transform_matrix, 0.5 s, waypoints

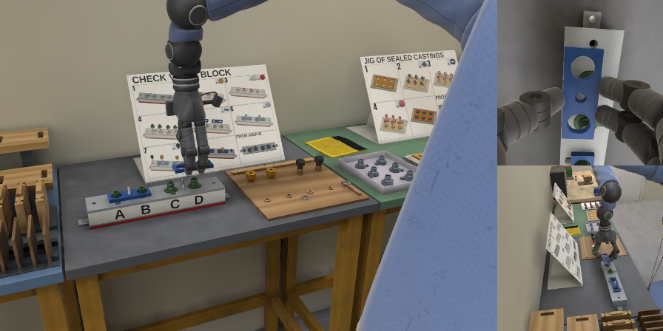R 741 -28 105, -3 1 -100, -92 38 3, 28, tips 0 -26 176, 15 25 178, -15 25 178. Camera -52 579 520, 65 -65 -39, -71 -70 0
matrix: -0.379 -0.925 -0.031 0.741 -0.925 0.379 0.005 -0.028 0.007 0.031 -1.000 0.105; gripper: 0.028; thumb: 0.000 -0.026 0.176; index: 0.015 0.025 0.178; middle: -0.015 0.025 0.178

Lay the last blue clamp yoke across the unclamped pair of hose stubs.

matrix: -0.378 -0.925 -0.029 0.739 -0.926 0.378 0.011 0.004 0.001 0.031 -1.000 0.097; gripper: 0.014; thumb: 0.000 -0.010 0.170; index: 0.015 0.013 0.174; middle: -0.015 0.012 0.174
